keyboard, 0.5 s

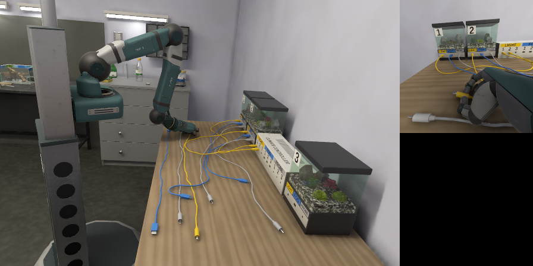R -10 491 1278, 22 70 68, 97 -9 -22, 0, tips 18 34 107, 21 55 108, 7 43 66. Base. Camera 491, 3 35 94, 100 -8 0

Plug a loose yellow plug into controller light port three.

> d25 r41 s25 i3 e7 j5 x1 middle 0 1 -3
